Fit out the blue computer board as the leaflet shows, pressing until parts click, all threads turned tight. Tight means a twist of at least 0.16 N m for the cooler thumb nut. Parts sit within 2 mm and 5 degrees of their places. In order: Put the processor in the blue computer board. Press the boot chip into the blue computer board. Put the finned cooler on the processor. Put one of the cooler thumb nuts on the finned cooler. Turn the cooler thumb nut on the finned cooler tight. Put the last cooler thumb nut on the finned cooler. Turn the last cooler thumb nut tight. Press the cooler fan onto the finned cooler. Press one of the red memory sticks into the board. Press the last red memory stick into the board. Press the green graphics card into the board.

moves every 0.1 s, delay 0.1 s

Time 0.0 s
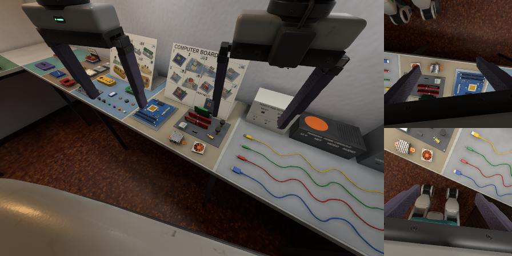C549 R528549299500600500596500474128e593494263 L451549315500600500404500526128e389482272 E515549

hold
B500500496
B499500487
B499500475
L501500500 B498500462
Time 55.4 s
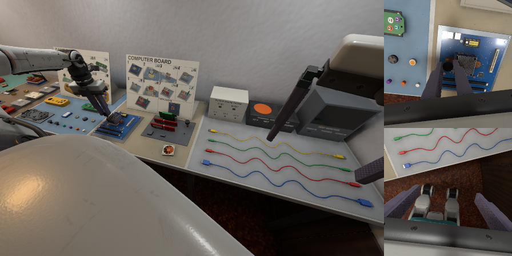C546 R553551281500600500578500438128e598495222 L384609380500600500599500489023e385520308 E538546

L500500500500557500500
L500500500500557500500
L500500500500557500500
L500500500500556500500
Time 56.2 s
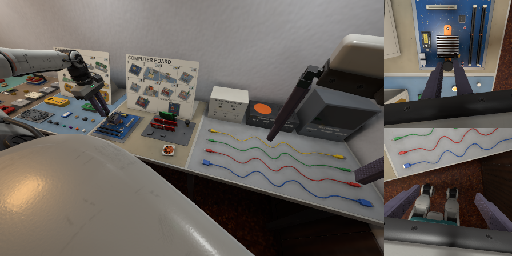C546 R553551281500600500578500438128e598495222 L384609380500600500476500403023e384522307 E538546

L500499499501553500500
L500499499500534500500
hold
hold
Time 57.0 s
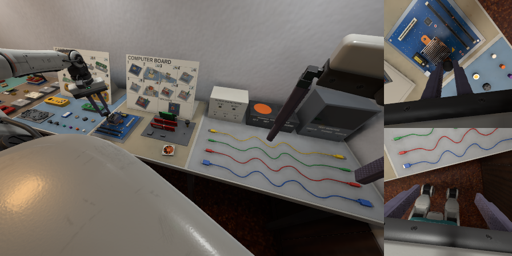C546 R553551281500600500578500438128e598495222 L384609380501600500418500443023e384522307 E538546

hold
hold
L500500500500501500510
L500499500500501500509
hold
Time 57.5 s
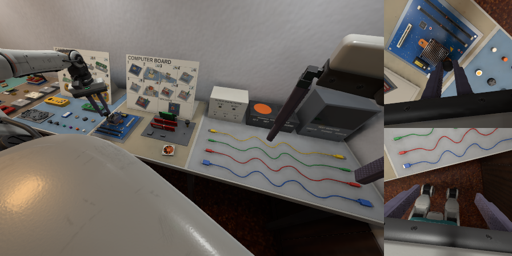C546 R553551281500600500578500438128e598495222 L384609380501600500413500451023e384523307 E538546

hold
hold
hold
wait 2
L507490499500496500500e498499496
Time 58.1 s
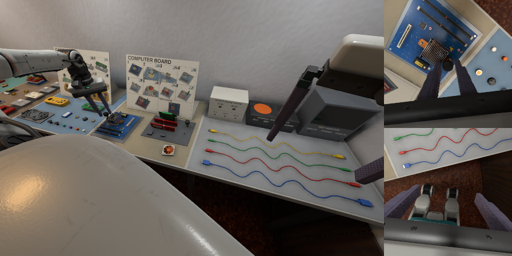C546 R553551281500600500578500438128e598495222 L384609380501600500412500452032e384522307 E538546

L517480498500491500500
L535482496500483501500
L552490495500475500503
L561496494500471500500
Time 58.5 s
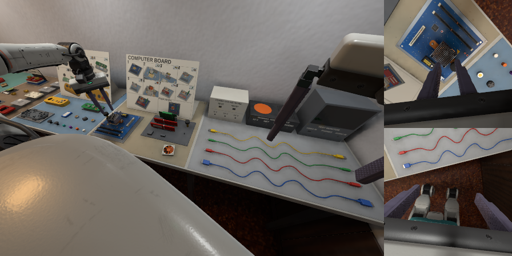C546 R553551281500600500578500438128e598495223 L393602379500600500420500440032e384521306 E538546

L563499494500470500504
L563501494500469499500
L563501494500469499500
L563501494500469499500
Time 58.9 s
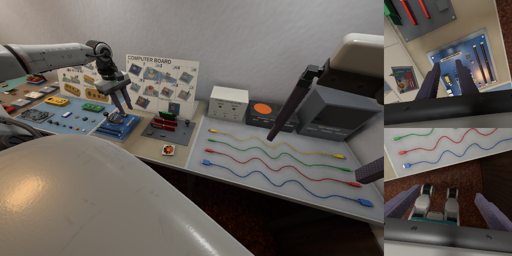C546 R553551281500600500578500438128e598495223 L420601376499600500453500412036e385525309 E538546

L564500494500469499500e523550525
L564500494500469500500e532548527
L564500495500469500500e540543527
L563501494500469500500e543533525
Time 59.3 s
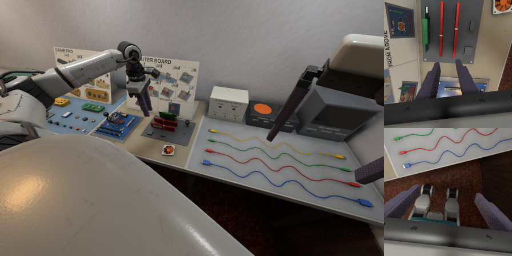C546 R553551281500600500578500438128e598495222 L447602373500600500498500400036e395545320 E538546

L563502494500469499500e542517523
L563503494500469499500e542505522
L560505494500470500500e542499520
L550509495500474500500e535500514
